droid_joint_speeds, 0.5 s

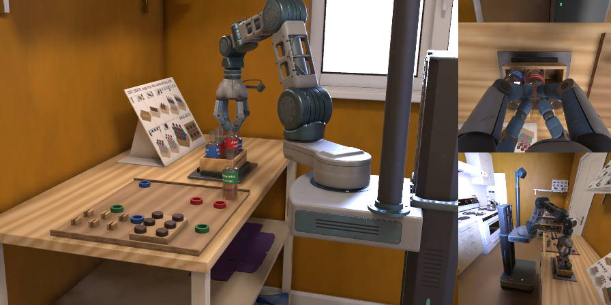R joints 43 -1 16 101 -1 63 -88, 465 -366 963, 0 0 -100, 69 72 1, 16, tips 0 -17 157, 18 0 157, 0 18 157, -17 0 157. Torso joints 571. Base. Camera -69 1365 1331, 29 -93 -25, -95 -30 1

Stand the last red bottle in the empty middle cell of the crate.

[0.00, 0.00, 0.03, 0.05, 0.00, -0.08, 0.00, 0.99, 0.000, 0.000, 0.000, 0.000, 0.000, 0.000, 0.002, 0.000, 0.001, 0.000, 0.000, 0.000, 0.000, 0.000, 0.000, 0.000]
